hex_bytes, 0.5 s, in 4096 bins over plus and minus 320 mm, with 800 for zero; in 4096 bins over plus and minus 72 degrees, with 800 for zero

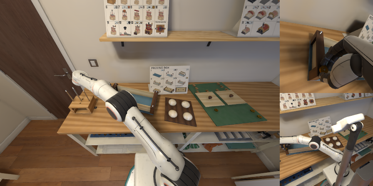R -312 607 613, -1 100 1, 67 0 74, 20, tips 21 46 176, 34 87 178, 9 86 177, -15 61 80, -31 60 72. Base. Head 0 44. Camera 1614, 0 70 72, 100 0 0

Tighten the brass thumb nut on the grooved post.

8017FD7F08017FB93CD567EB78582380683F80C804839814800800800800800800800800800800800
